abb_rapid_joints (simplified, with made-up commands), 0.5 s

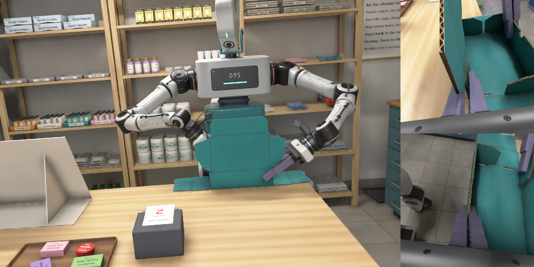R joints 45 51 -56 116 86 -67 143, 393 -77 35, 1 61 -79, 100 -2 0, 3. L joints 70 40 -89 76 136 -51 99, 525 52 37, 0 -83 -56, -100 0 0, 9. Torso joints 403. Base. Camera 1736 -170 497, -97 0 -23, 2 100 -7
T_ROB_R: MoveAbsJ [44.6,50.7,-56.3,116.0,85.9,-66.5,142.9], v10, fine, tool0;
T_ROB_R: g_MoveTo 2.7;
T_ROB_L: MoveAbsJ [69.8,40.3,-88.5,76.2,135.7,-51.1,98.5], v10, fine, tool0;
T_ROB_L: g_MoveTo 8.9;
Set_torso [403.4];
Set_base [0.0,0.0,0.0];

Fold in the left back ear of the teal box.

T_ROB_R: MoveAbsJ [44.9,50.2,-56.5,115.6,86.2,-66.9,142.4], v10, fine, tool0;
T_ROB_R: g_MoveTo 0.2;
T_ROB_L: MoveAbsJ [70.6,44.6,-86.3,75.9,136.7,-56.7,96.9], v100, fine, tool0;
T_ROB_L: g_MoveTo 56.5;
